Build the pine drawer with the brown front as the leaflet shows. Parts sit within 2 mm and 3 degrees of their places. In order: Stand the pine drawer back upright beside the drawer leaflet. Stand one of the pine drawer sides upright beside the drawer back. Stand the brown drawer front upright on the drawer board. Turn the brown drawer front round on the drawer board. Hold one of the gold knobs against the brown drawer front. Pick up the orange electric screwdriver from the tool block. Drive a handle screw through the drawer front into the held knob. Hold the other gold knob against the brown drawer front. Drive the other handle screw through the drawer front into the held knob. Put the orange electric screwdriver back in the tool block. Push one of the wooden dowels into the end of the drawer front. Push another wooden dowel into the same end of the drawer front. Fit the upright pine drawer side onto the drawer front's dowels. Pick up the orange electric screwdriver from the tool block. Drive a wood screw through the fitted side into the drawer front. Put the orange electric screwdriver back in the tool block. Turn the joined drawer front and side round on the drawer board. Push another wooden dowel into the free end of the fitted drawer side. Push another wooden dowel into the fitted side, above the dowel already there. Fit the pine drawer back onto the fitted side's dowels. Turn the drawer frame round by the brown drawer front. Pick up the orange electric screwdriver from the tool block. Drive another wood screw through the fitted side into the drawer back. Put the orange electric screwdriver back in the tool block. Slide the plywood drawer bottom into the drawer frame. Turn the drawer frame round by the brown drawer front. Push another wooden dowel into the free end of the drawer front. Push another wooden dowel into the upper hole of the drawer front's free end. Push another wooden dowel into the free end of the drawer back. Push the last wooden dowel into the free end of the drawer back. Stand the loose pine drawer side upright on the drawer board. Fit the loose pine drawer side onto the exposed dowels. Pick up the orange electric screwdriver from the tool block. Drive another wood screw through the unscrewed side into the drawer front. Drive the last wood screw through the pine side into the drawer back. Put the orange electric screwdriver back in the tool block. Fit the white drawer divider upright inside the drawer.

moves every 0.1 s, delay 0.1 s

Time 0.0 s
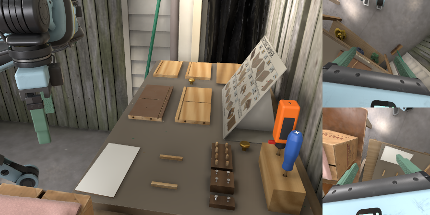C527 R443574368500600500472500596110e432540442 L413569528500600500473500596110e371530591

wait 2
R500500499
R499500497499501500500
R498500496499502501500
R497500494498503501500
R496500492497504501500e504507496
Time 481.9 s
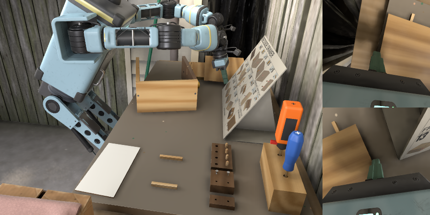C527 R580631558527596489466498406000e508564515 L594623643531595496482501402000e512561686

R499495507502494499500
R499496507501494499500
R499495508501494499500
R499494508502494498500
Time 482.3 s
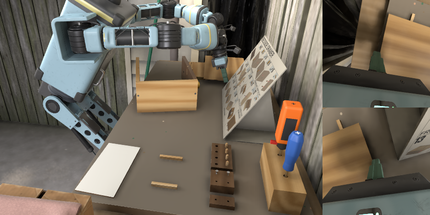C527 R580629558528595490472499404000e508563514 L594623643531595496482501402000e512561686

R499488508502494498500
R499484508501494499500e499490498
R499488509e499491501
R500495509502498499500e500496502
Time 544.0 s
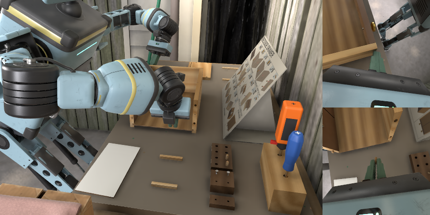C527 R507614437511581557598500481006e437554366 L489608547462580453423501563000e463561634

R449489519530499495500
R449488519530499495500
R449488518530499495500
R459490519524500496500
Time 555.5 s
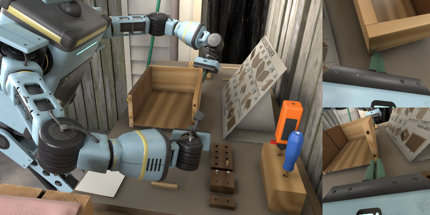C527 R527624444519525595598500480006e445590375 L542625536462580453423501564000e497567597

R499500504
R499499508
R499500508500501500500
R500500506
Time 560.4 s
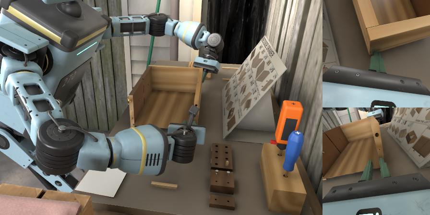C527 R525623451520524595598500479020e444590374 L542625536462580453423501564000e497567597

R501490486492499502500 L501491504500501500500
R503477478485500503500 L501482506
R506465476478500504500 L501472504
R509464477473499505500 L500469503
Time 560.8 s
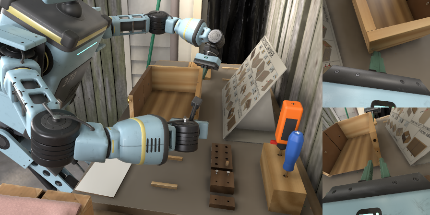C527 R526617445519539590598500479020e444583371 L543620537462580454424500565000e497565598

R514472475471499505500 L500470499499500500500
R518484471470500506500e521453516 L499476497
R520495466469501506500 L499485495e501492498
R521501463469500505500 L499494494e501493497
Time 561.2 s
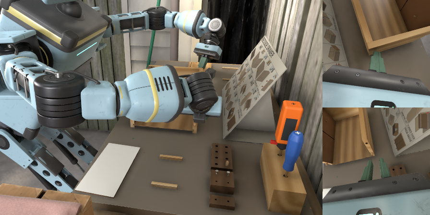C527 R532607433513574566598500480020e450562374 L542609537462580454424501565000e496560599

R520504463470500505500
R520506463470500506500
R519508465470500506500
R517512468469500506500
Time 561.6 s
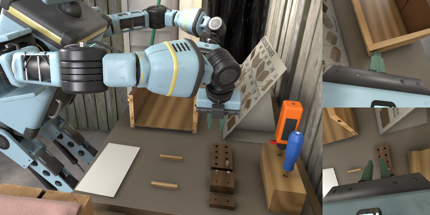C527 R540608417506596527598500480020e460550386 L542608536462580454424501565000e496558598

R513519472469499506500
R511524476471499506500
R508531483478499504500
R504533491486499502500
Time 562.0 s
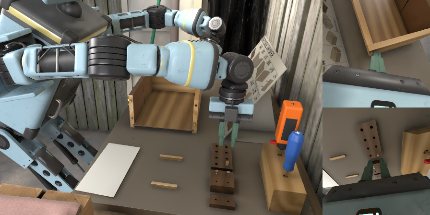C527 R546616405497599484598500480020e471550402 L542608536462580454424501565000e496558598

R501524496
R500510499498500501500
hold
R500501501
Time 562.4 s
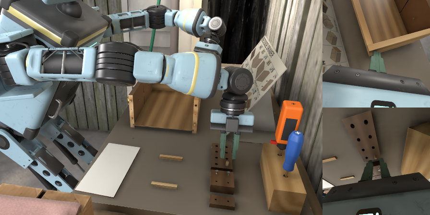C527 R546623404495597475598500481020e474555407 L542608536462580454424501565000e496558598

hold
R500502500
R500508500
R500513500
R500514499
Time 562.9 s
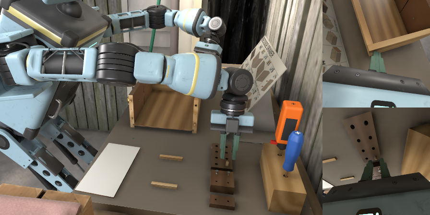C527 R546625404495597476598500481020e474556407 L542608536462580454424501565000e496558598

R500510499
R500506500
hold
hold
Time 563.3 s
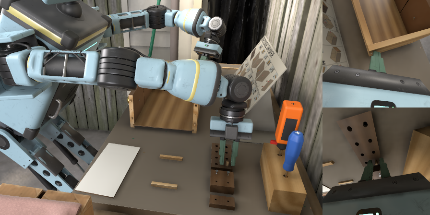C527 R546629404495597476598500481020e475558408 L542608536462580454424501565000e496558598

hold
hold
hold
R500499499
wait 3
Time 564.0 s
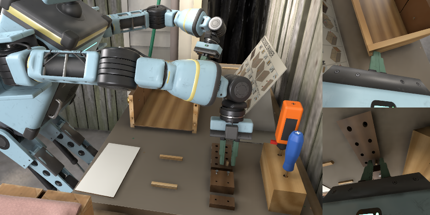C527 R546629403495597476598500481020e475558408 L542608536462580454424501565000e496558598

R500500500500500500480
hold
hold
hold
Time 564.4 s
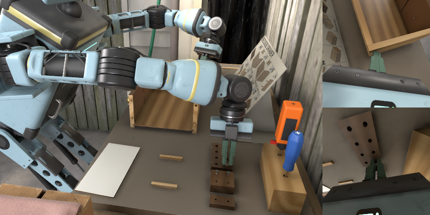C527 R546629403495597476598500481006e475558408 L542608536462580454424501565000e496558598

R500492500
R500478500
R496475505507500499500
R491485514518500497500
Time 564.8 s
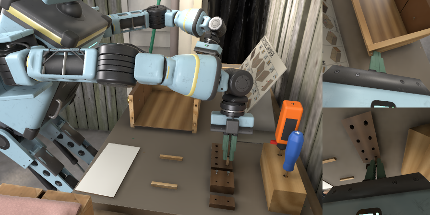C527 R546623404495597476598500481006e474556407 L542608536462580454424501565000e496558598

R487493520526500495500e480491462 Le500501500
R487494524529500494500
R487493525529500495500
R486493525529500495500
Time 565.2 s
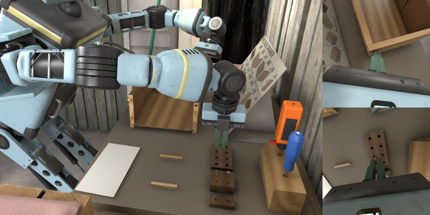C527 R541619413503599513598499481006e466552393 L542608536462580454424501565000e496558598

R486492524530500495500
R486491524530500495500
R486491523530500495500
R486490523529500495500
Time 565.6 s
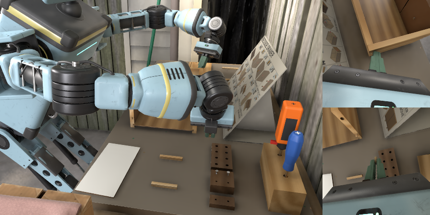C527 R535615423510584552598500480006e456558380 L542608536462580454424501565000e496558598

R486490522529500495500
R486489522529500495500e481525485
R486488521529500495500e482525488
R486488521529500494500
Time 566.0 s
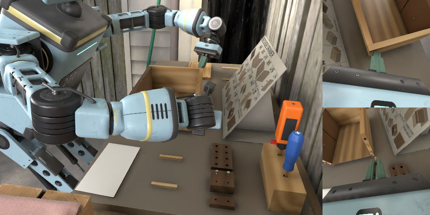C527 R530610433517554582598500480006e447569372 L542608536462580454424501565000e496558598

R489490521525500495500
R494493523517500497500
R499496520508500499500
R500499511
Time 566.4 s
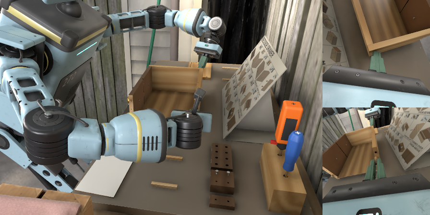C527 R526606442520526595598500480006e442580370 L542608536462580454424501565000e496558598

R500500502501500500500
hold
hold
R502500503
